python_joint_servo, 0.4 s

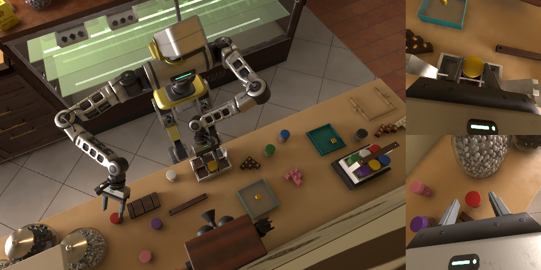R joints 88 80 -98 110 -140 73 86, 484 -487 106, 52 -51 -69, -70 -71 0, 68. L joints 98 6 -114 109 -135 82 115, 460 -25 70, 72 1 -70, 1 -100 -1, 44. Torso joints 426. Base. Camera 852 -161 1165, -45 13 -89, 39 92 -7
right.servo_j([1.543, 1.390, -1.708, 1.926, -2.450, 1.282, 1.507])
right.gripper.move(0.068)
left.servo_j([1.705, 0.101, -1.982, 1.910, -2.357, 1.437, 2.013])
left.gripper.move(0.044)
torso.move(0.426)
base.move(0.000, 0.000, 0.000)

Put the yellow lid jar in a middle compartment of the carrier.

left.servo_j([1.704, 0.099, -1.981, 1.907, -2.356, 1.441, 2.016])
left.gripper.move(0.059)
